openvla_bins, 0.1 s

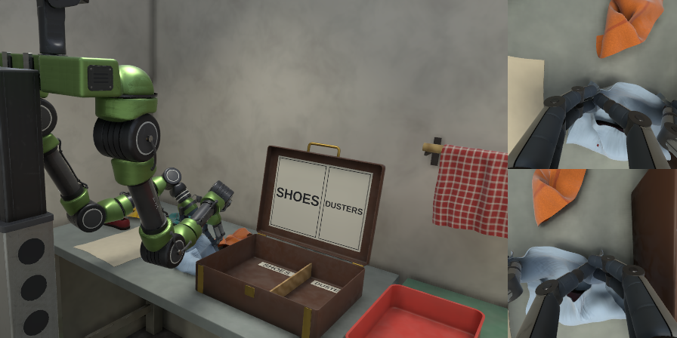R -152 277 1687, 10 90 42, 81 17 -56, 0, tips 0 -6 143, 12 3 144, -12 7 145. L -246 252 1765, 10 90 42, 81 18 -56, 0, tips 0 10 145, 12 -2 146, -12 -2 146. Base. Camera 1532, 5 -97 -23

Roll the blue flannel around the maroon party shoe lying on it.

125 126 123 133 129 125 0 128 128 128 128 128 128 128 128 128 124 126 123 134 129 123 0 128 128 128 128 128 128 128 128 128 128 128 128
